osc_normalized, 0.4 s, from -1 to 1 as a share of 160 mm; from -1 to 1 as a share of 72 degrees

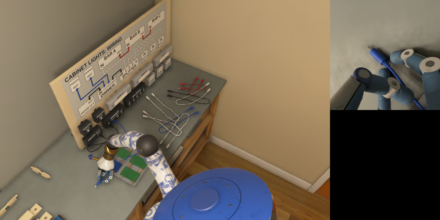R 540 48 18, 5 58 -81, -8 -81 -58, 27, tips 0 28 102, 16 8 146, -16 8 146. Base. Camera -122 394 1360, 36 -54 -76, -83 -55 0

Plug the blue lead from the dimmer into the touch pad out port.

[0.000, 0.000, 0.000, 0.000, 0.000, 0.000, 0.89, 0.000, 0.000, 0.000, -0.112, -0.059, -0.064, 0.101, -0.060, -0.052, 0.000, 0.000, 0.000]
